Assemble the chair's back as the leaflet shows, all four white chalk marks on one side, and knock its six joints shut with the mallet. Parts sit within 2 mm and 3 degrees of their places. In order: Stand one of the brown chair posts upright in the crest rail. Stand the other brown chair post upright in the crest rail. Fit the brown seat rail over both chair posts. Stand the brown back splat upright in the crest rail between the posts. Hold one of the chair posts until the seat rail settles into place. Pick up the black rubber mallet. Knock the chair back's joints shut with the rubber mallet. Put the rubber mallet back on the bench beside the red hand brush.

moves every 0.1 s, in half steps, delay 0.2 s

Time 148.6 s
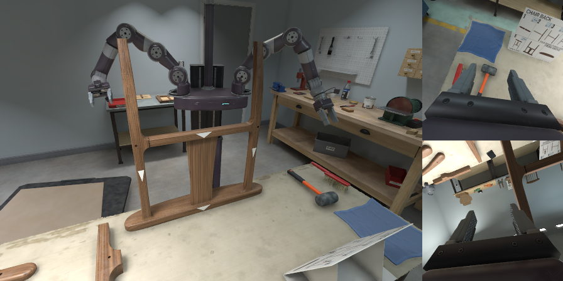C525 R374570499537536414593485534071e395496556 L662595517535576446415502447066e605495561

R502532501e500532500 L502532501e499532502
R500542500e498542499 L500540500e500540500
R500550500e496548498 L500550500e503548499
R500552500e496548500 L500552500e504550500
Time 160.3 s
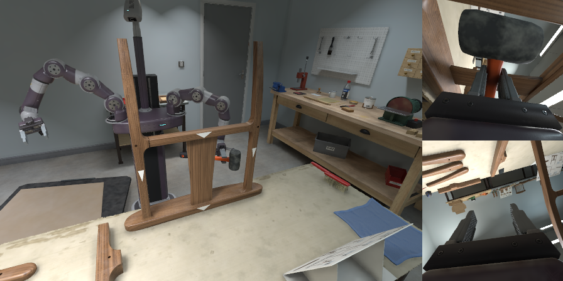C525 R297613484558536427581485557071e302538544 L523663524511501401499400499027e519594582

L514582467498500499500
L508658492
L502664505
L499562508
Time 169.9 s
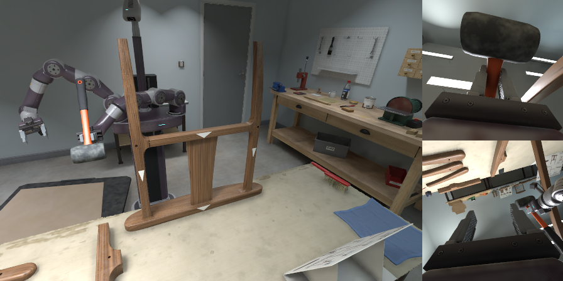C525 R296613484558536427581485557071e302538544 L380589445537463415592500540026e396577543

L509454580496530470500
R506494502499498502500 L526460602493534465500
R519484476497490501500 L542476614493534460500
R535474443495478502500 L554494617492530457500
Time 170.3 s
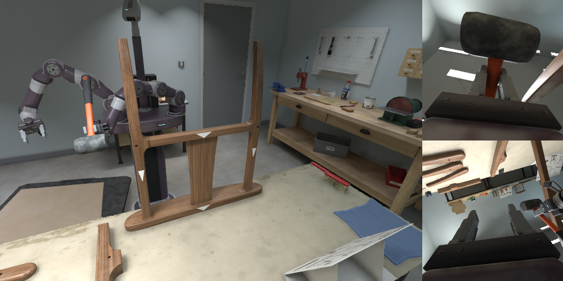C525 R296613484558536427581485557063e303538544 L381582461510456411596482519026e402555548

R555464417492466503500 L566510609490526457500
R570456402489460504500 L573516599488524456500
R578456409489460504500e514512456 L573516579490518458500e583494494
R580460425490464502500e517510461 L570512565491512461500e591498515
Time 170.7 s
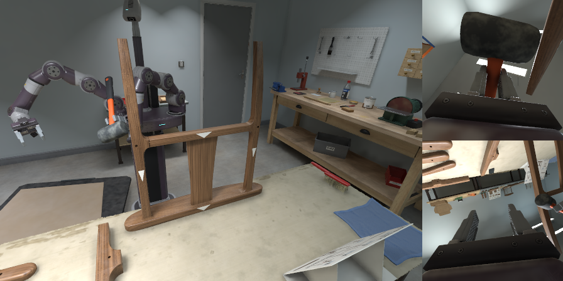C525 R307606468573534441566490575063e307540532 L393584485475453415587451501027e416545549

R589458436493464501500e518510464 L571506559491510459500e601492528
R606452437492460503500e520508469 L577498548491510455500e612476539
R623450437492456503500 L582488531492508449500e614458549
R635450445492454503500 L582470507492504447500
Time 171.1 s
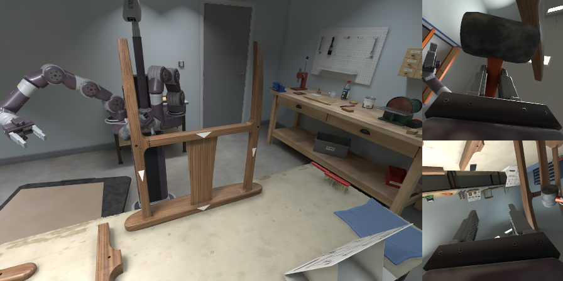C525 R326598452586533461542496590063e315542519 L408586497453459422568427498027e438543554

R638452457492456503500 L575452482494502447500
R641452471492456503500 L567432461495500446500
R643454485491456505500 L561416444496498448500
R645454497491456505500 L552404429496498455500
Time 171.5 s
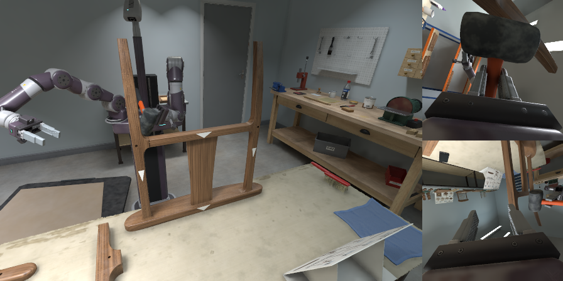C525 R355589442593535490510501600063e328546507 L424578494437479425534406499026e454529567

R646456510493458506500 L542406427497498462500
R645458521493458506500 L532416435497496471500
R639464531494460504500 L522438455497496481500
R626478537494468504500 L511464481497498492500
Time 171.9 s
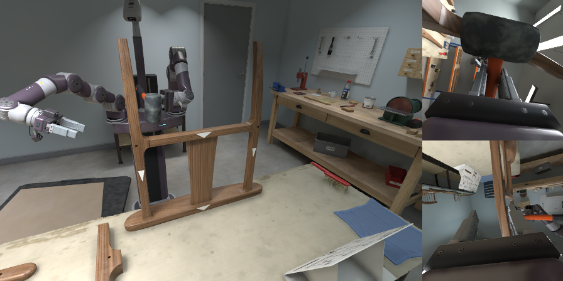C525 R385580443590540518478506597063e345548500 L433560479434498425504400499026e455520575

R604494536497478503500 L503486499
R574506532
R544512523
R519506512
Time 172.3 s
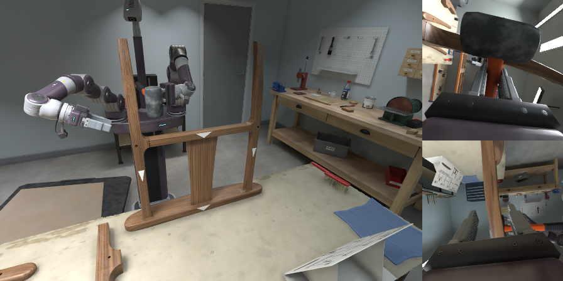C525 R408579449584543532461507592063e358547499 L435556476435500424500400500026e455519576

hold
hold
hold
R500498504
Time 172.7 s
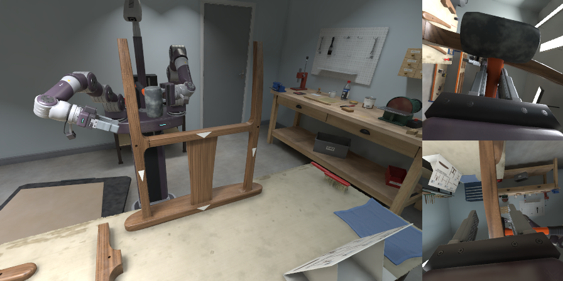C525 R410580450585542532461507592063e359546500 L434556476435500424500400500026e455519576

hold
R501498507
R501496507
R499496506
hold
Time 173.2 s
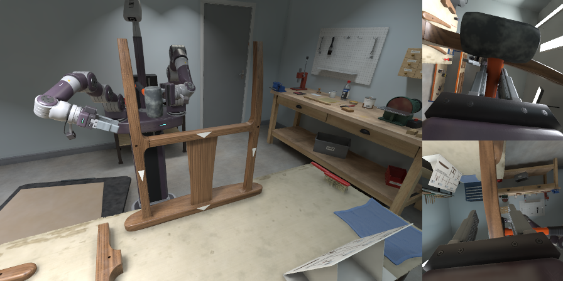C525 R410580451585542532462507592063e359545500 L434556476435500424500400500026e455519576

hold
R514504508 L499494502
R528512512
R539518517
R544522519 L500496504
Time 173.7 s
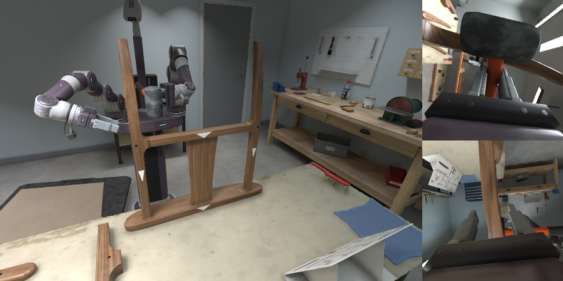C525 R412581451585542532461508592063e360545501 L434556475435500424500400500026e455519575

R542520518
R533514514500500500460
R518506510500500500460
R505500504498500499460
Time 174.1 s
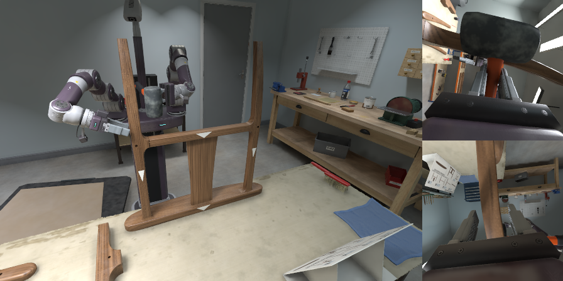C525 R420585454585542532461507592063e365543502 L434556475435500424500400500026e455519575

R498500504500500500490
R498500504500500500490 L499516502
R500498504500500500490 L499620502
L500708504
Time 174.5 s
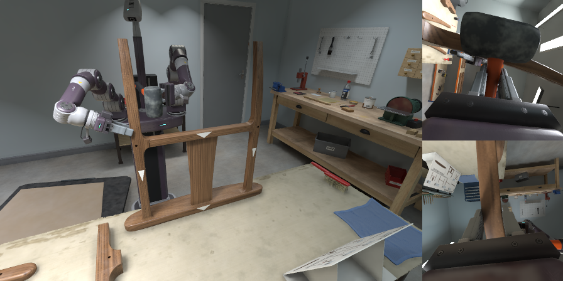C525 R422586454585542532461508592039e365543502 L434556475435500424500400500026e455520575

L502634505
L501480503
L502388501
L507324503
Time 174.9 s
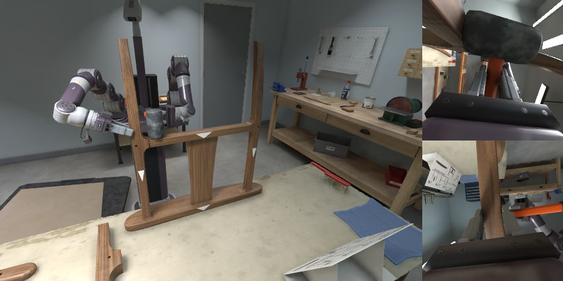C525 R422586454585542531462508592039e365543502 L434581476434496425500400505028e459530563

L533368521504492500500
L566448533500484500500
L602490542497478501500
L627498548497476501500
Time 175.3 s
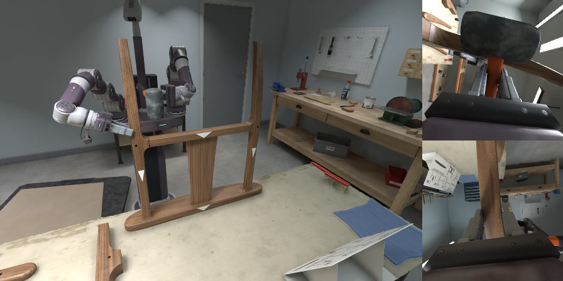C525 R421586455585542532461508592039e365543502 L438556478438501422500400498027e455518579

L637498552498474499500
L632496552498472499500
L611496546498474499500
L585516534498482499500
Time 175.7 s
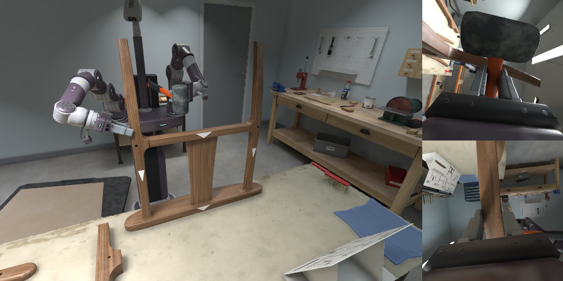C525 R422586454585542532461508592039e365543502 L465556488453501412500400499026e460517586

L549624517499490502500
L517712505499496502500
L501638503
L498484504
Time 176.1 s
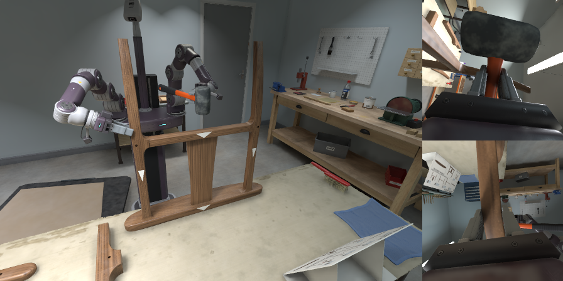C525 R422586455585542532462509592039e365543502 L480573494463500407500400500026e472527578

L497388503
L502326505
L532368518502494501500
L567448531500488500500
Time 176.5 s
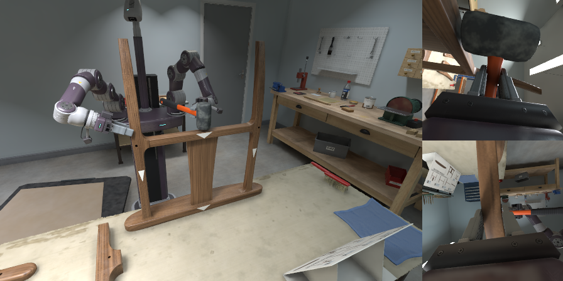C525 R422586454585542532461508592039e365543502 L481567493463500407500400500027e464519586

L609492540497482501500
L634500547497478501500
L640500554498478499500
L636498554498478499500
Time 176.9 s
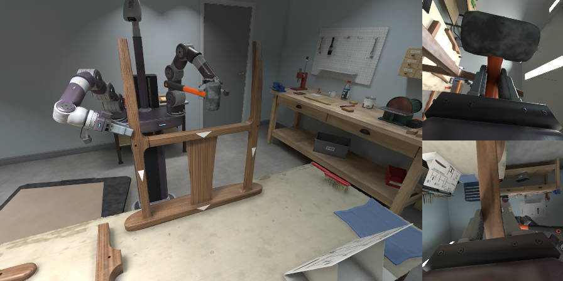C525 R422586454585542532461508592039e365543502 L497556500472501404501400499026e468518590

L615498547498480499500
L589518536498484499500
L550624519498490499500
L517712507
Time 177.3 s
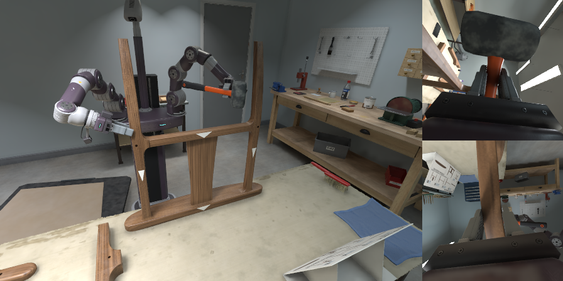C525 R422586455585542532461508592039e365543502 L524557510485501401500400499026e479522591

L499638502498498504500
L497486503
L497386503
L497330501
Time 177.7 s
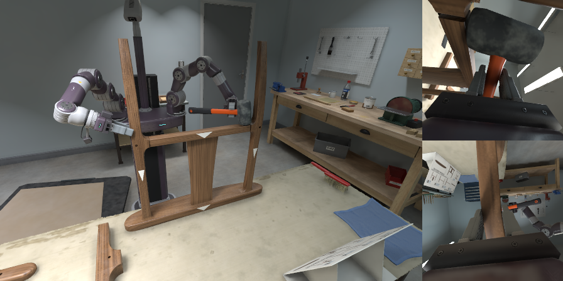C525 R422586455585542532461508592039e365543502 L528582511488497401497400503030e490533587

L494372504
L496448505
L501490503
hold
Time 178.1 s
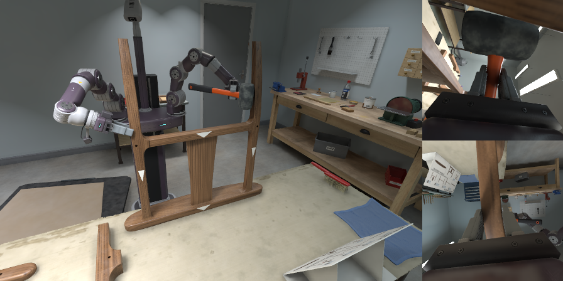C525 R422586455585542532462508592039e365543502 L527556512488501401501400499026e479522592

hold
hold
hold
hold
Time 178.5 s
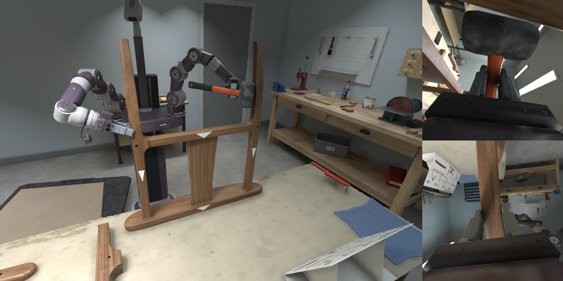C525 R422586454585542532461508592039e365543502 L528557511488501401501400499026e479522592

L495498507
L478508532502500490500
L457520564509500480500
L452538592513502469500
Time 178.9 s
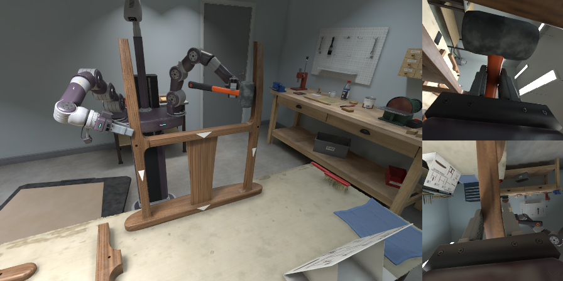C525 R422586454585542532461508592039e365543502 L527557512488501401500400499026e478521593

L461556607518502458500
L491570603522502453500
L525576594525502452500
L562578579523502451500
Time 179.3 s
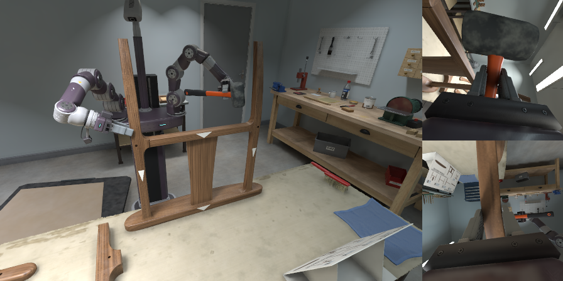C525 R422586455585542532461508592039e365543502 L519567532491514401473404489026e470519601

L589578567523500451500
L608574548522498453500
L619568536522498453500
L627562524521498452500
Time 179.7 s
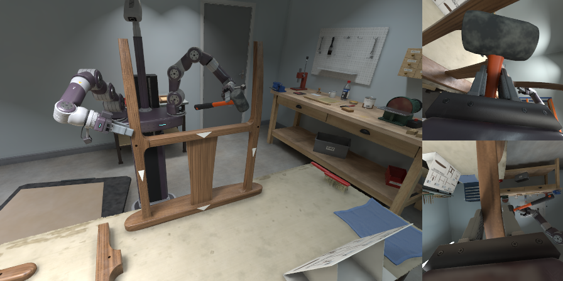C525 R422586455585542532461508592039e365543502 L534584547497534406441423475026e482525604

L630556512520498454500
L633554500519498456500
L636550493518496453500
L633548483519496451500
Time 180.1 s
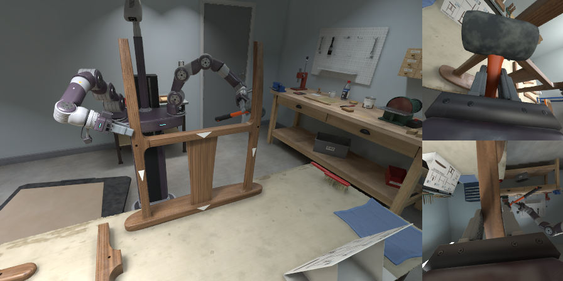C525 R422586455585542532461508592039e365543502 L561598551509547412419452466026e499537604

L627542474519498451500
L602534470516498457500
L562522468513496464500
L462504451507496479500
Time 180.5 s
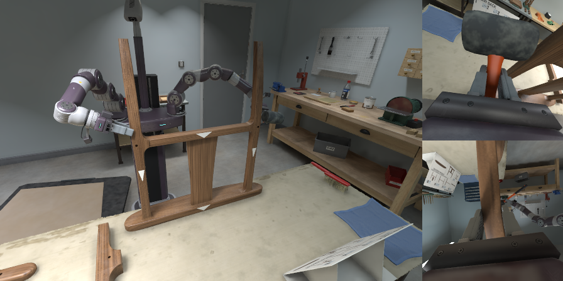C525 R422586455585542532461508592039e365543502 L589609546525553419408486462026e511552599

L365492433
L332490434e403418467
L405492468502504501500
L497496501
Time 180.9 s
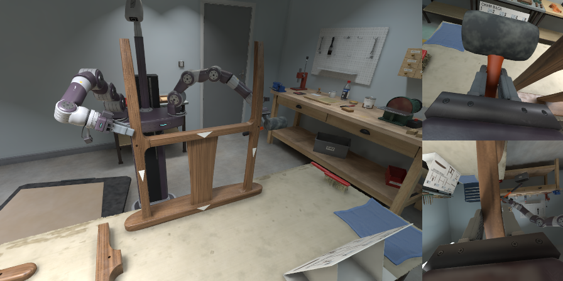C525 R422586455585542532461508592039e365543502 L576612534535553422409499459026e497541592

L545504517
L577500533
L611492550
L620490556
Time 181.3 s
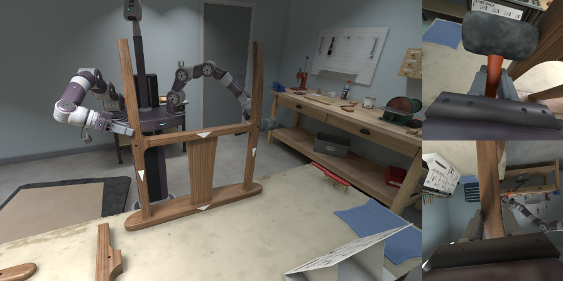C525 R422586455584543532461508592039e365542502 L577612535532554422408499461027e503544593

L578494540
L528494516
hold
hold
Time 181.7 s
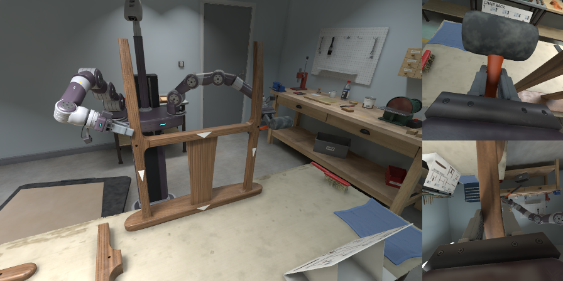C525 R422586455584543532461508592039e365542502 L596612543532554422408499461026e513555597

L497492503
R498498504502500501531
hold
hold
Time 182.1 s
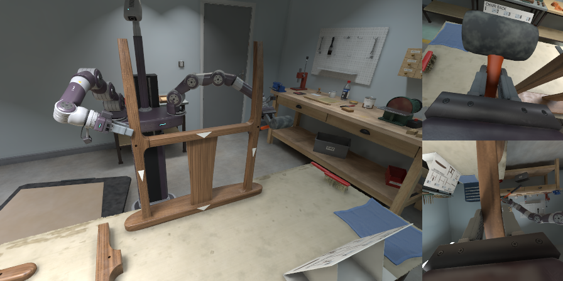C525 R422586455585543532461508592039e365542502 L596612543533554422408499460026e513555597

R494500499501500498500
R492498499
R470486494
R442476484500502500500
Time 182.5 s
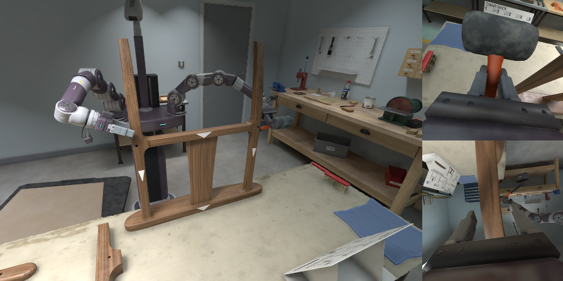C525 R422586455585542532461507592070e365543502 L596612543533554422408499460026e513555597

R412492477502514501500
R390514477503528499500
R379528478503536497500
R378534480505538498500
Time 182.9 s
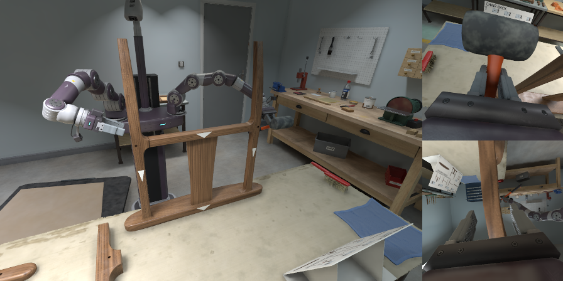C525 R409584450587542527468507594070e356542502 L596612543533554422408499461026e513555597

R376536486507538499500
R373532491504538500500
R370528499504536500500
R366526508505536498500
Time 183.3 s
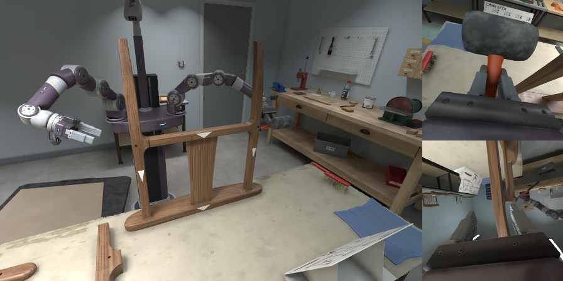C525 R383591446592540503496503600070e341539507 L596612543533554422408499460026e513555597

R364526518505536498500
R367526526505536498500
R369526535506536496500
R373526543506536496500
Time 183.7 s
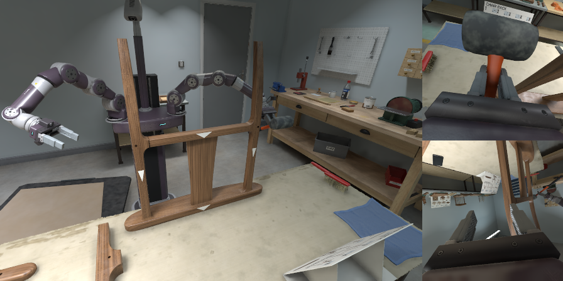C525 R355597448590539480522499597070e327538514 L596612543533554422408499460026e513555597

R377526554506538496500
R383528561506538496500
R386528568506538496500
R391530575506538496500
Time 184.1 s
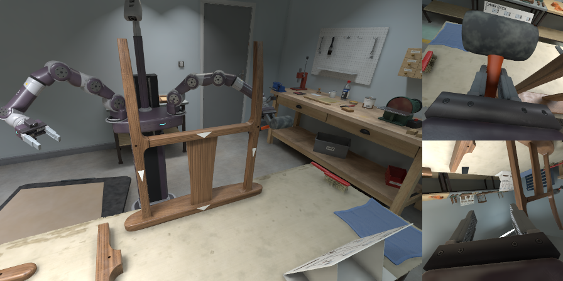C525 R329603458582537457548494587070e315538524 L596612543533554422408499460026e513555597

R399530583506540496500
R409530585504538495500
R426526577504532495500
R445520563503526497500
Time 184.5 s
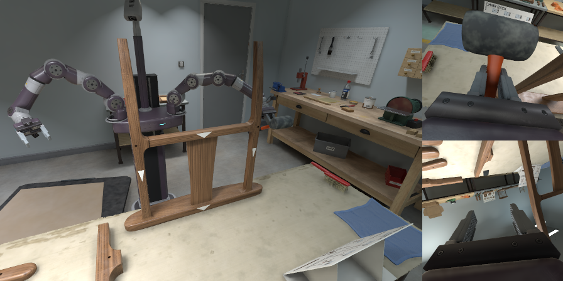C525 R307609474568536436571489569070e305538538 L596612543533554422408499460026e513555597

R468512539503516499500
hold
R496502500
hold
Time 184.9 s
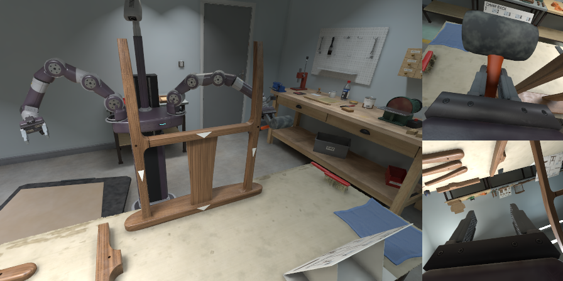C525 R297612485557536426581486557070e302538545 L596612543533554422408499460026e514555596

R497500501 L495492502
L473482512493500510500
L447468523488500523500
L410454533482500536500
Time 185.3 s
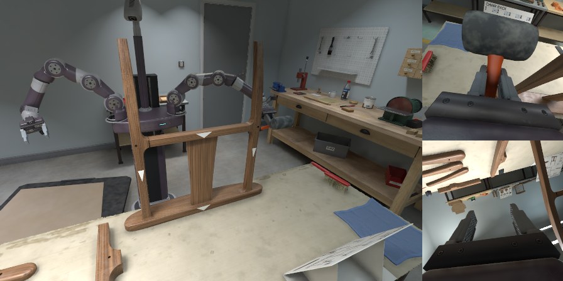C525 R297613485557536427581486557070e302538545 L595611543532554422408498460026e513553597

L378446537478500545500
L355438529477500549500
L349434518479502550500
L345432505478502551500
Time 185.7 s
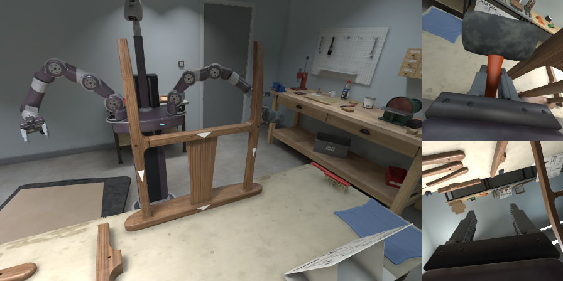C525 R297613485557536427581486557070e302538545 L575603550520550416414468461026e501538603

L346428493476504551500
L357424478476504551500
L370422468476504551500
L388420452474502550500
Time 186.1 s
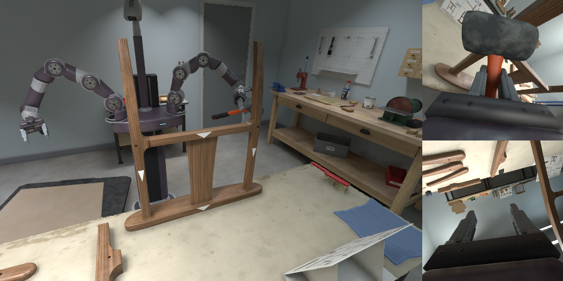C525 R297613485557536427581486557070e302538545 L543589549504539408433433468026e483525604

L409420439475502548500
L434422426477504549500
L451428416477504549500
L425460426480508546500
